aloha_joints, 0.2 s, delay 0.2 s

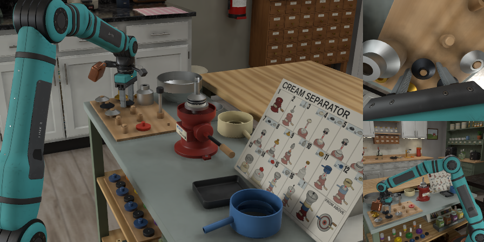R joints -59 19 95 0 66 -89, 457 650 33, 0 0 -100, -53 -85 0, 64. Base. Camera 255 -1056 646, 22 90 -38, 97 -24 0
[-1.023, 0.339, 1.657, 0.002, 1.146, -1.560, 0.58, 0.000, 0.000, 0.000]

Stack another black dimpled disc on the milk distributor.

[-1.022, 0.339, 1.656, 0.004, 1.145, -1.562, 0.43, 0.000, 0.000, 0.000]
